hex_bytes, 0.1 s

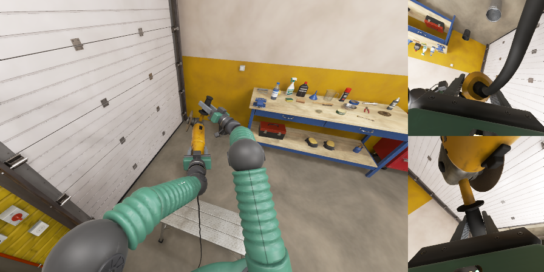R -1 399 733, -64 -18 75, -65 -39 -65, 35. L -29 529 516, -2 35 94, -100 3 -3, 62. Base. Head -29 40. Camera 1977, 0 65 76, 100 0 0

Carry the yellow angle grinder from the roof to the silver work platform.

9367CF8027D881180AC6A91183A8557D480B7F2873800800800800800
